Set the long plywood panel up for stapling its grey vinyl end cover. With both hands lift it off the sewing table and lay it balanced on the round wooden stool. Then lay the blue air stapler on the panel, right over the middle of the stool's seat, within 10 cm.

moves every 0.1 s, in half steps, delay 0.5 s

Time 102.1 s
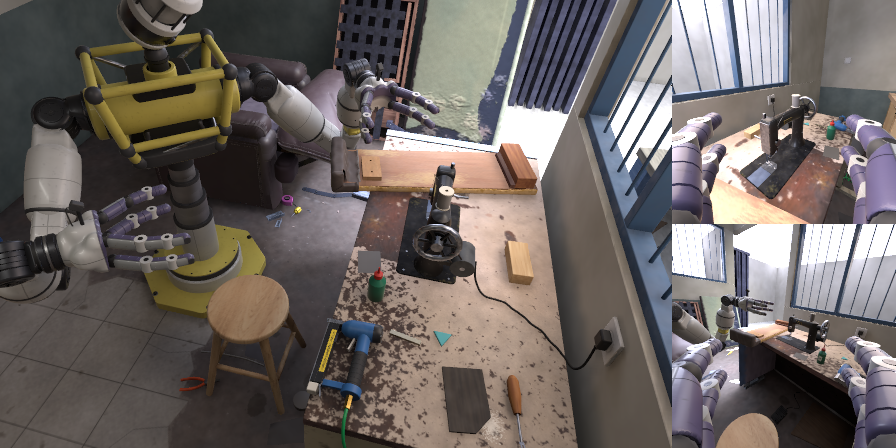C544 R406697448587507548548488413202t529383735i529616735m471616735r471384735e288777474 L558696570539507408408502461202t529617735i529383734m471383734r471617734e518801687

hold
R500494500e490492497 L500496500
R500484500e476476494 L500484500e500488494
R498466501e467456492 L498468501e498474490
R498454501e465442492 L498454501e501458491
R498444501e467434492 L498444501e508446493
R498446501e474438493 L501446502e510446494
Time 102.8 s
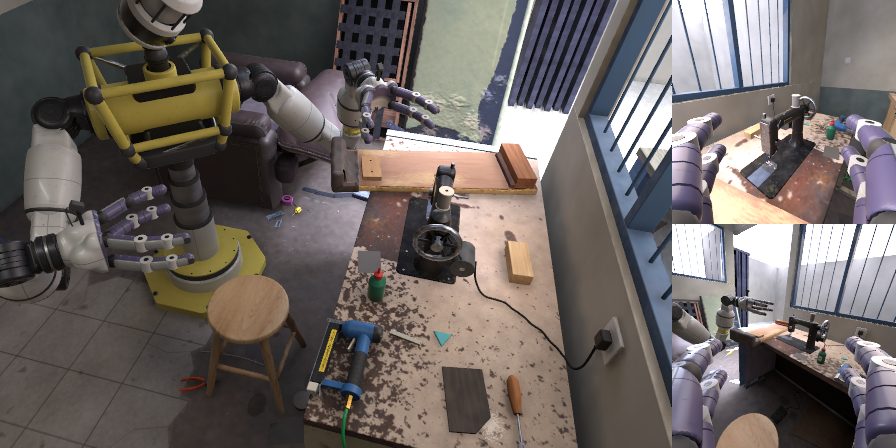C544 R406697448587507548548488413202t529383735i529616735m471616735r471384735e288777474 L558696570539507408408502461202t529617735i529383734m471383734r471617734e518801687

R499452498e479444495 L500450500e504452494
R500454500e482446498 L500452500e500454496
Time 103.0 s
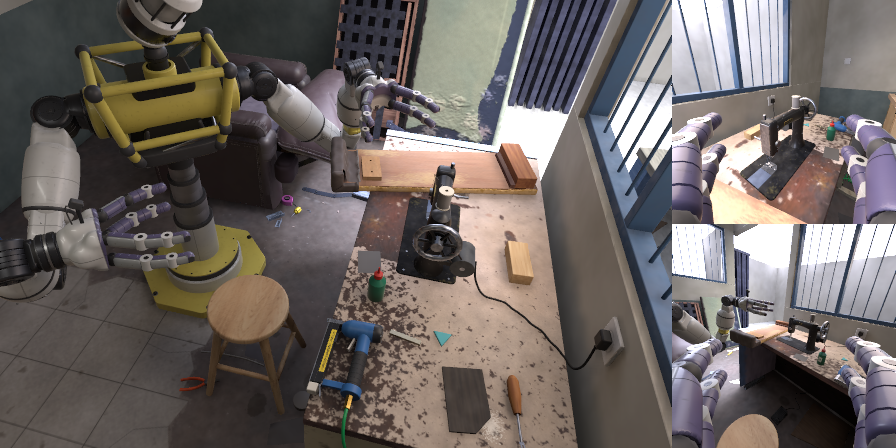C544 R406695448587507548549488414202t529383735i529616735m471616735r471384735e286775474 L558694570539507408408502461202t529617735i529383734m471383734r471617734e518800687

R499458498e485450500 L500456500e496458495
R500456500e487450501 L502456499e498458494
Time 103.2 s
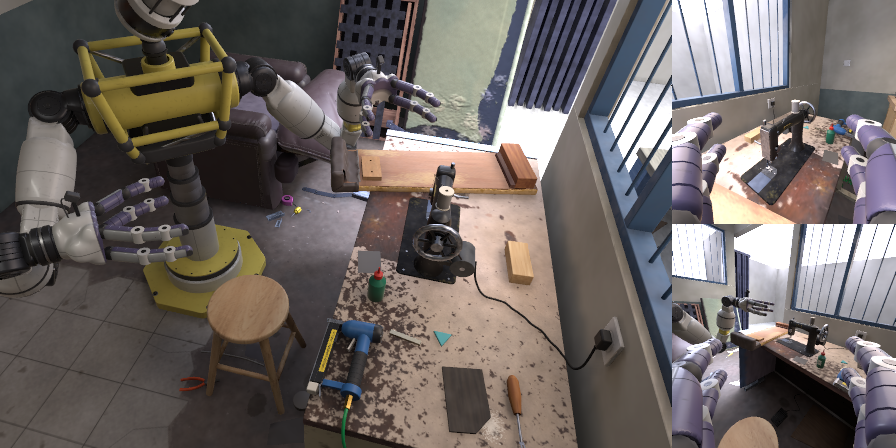C544 R406689448587507548549487414202t529383735i529616735m471616735r471384735e282769473 L558689570539506408408502461202t529617735i529383734m471383734r471617734e518796686

R500456500e487450499 L502456499e499458496
R500458500e487450499 L502458499e499458496
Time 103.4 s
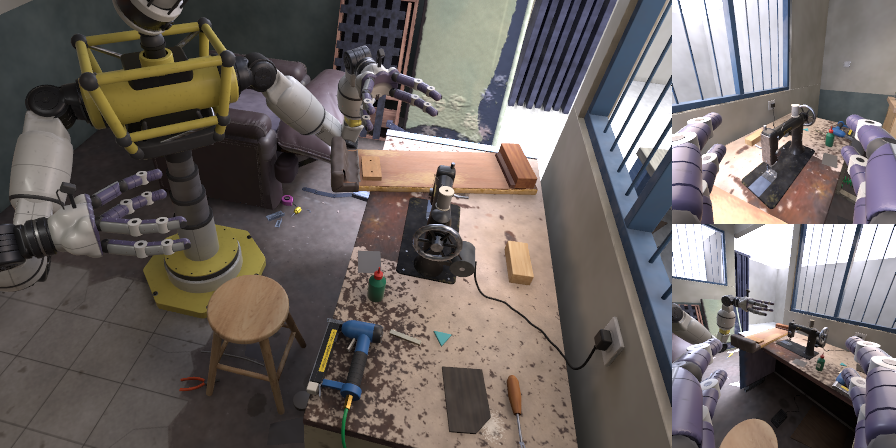C544 R406683448587507548549488414202t529383735i529616735m471616735r471384735e280762472 L558683570539507408408502461202t529617735i529383734m471383734r471617734e519790685

R499460498e487452499 L500460500e496460495
R499462498e486454501 L500460500e493462494
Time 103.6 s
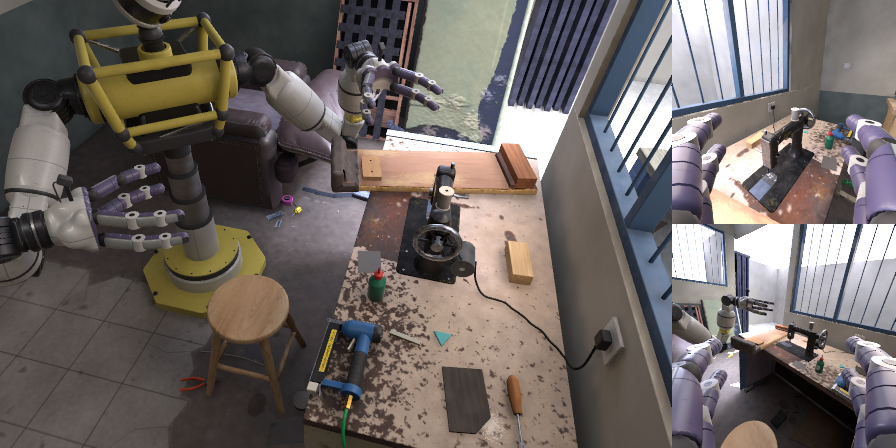C544 R406679448587507548549487414202t529383735i529616735m471616735r471384735e278757472 L558678570539507408408502461202t529617735i529383734m471383734r471617734e520785684

R500468500e484456502 L499466498e487468494
R500480500e486468501 L500480500e486480497
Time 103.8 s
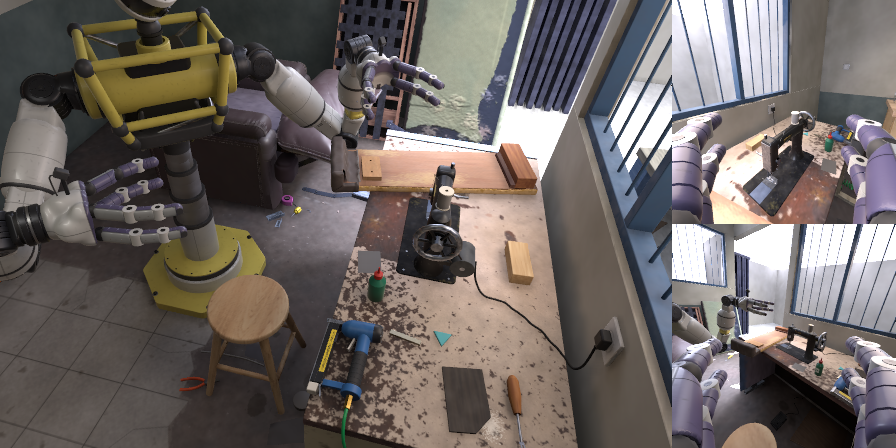C544 R406674448587507548549488414202t529383735i529616735m471616735r471384735e277751472 L558674570539507408408502461202t529617735i529383734m471383734r471617734e519781684

Re489486500 Le492494497
L502502499
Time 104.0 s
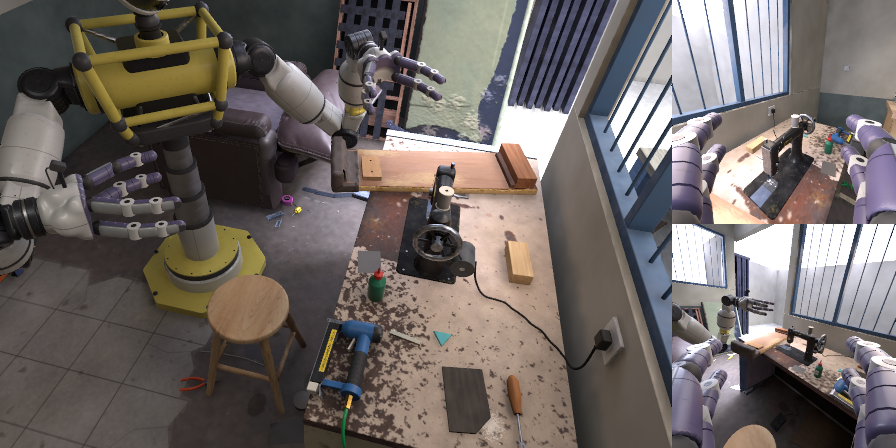C544 R406670448587507548549488414202t529383735i529616735m471616735r471384735e275746471 L558669570539507408408502461202t529617735i529383734m471383734r471617734e519776684

hold
hold
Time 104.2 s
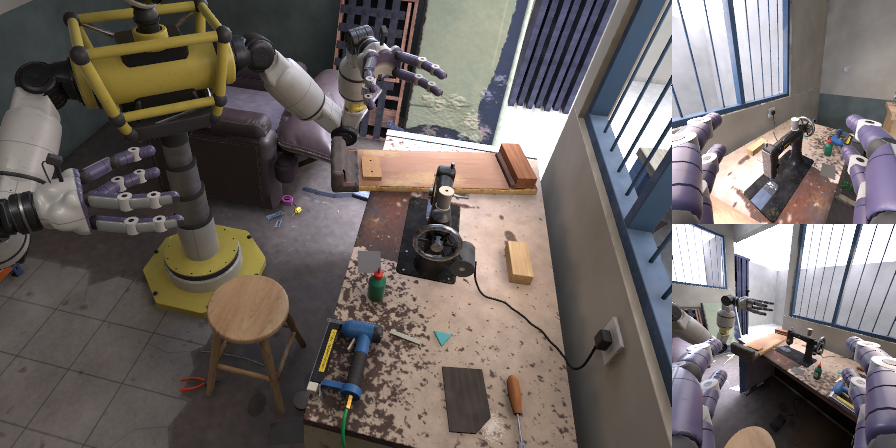C544 R406666448587507548549488413202t529383735i529616735m471616735r471384735e274741471 L558665570539507408408502461202t529617735i529383734m471383734r471617734e519773683

hold
Lt500501499i500499499m500499499r500501499
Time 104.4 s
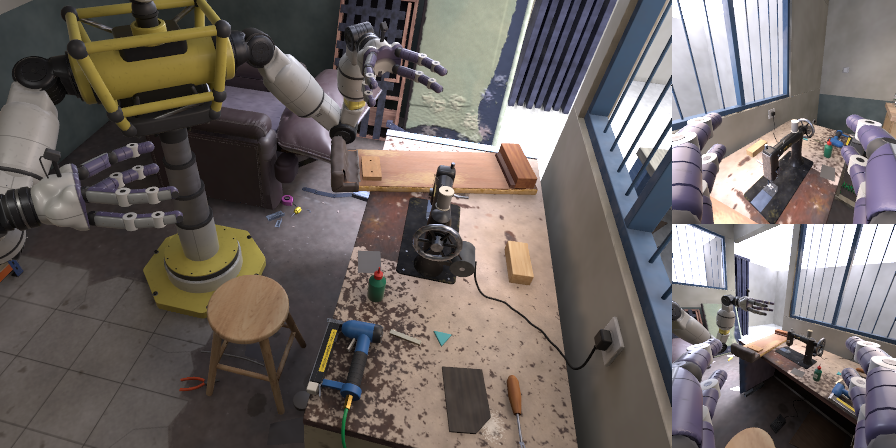C544 R406664448587507548549487414202t529383735i529616735m471616735r471384735e272737472 L558664570539507408408502461202t529617735i529383734m471383734r471617734e517770683

Lt500509495i500491496m500491496r500509496
Lt500521488i500480489m500480489r500520489
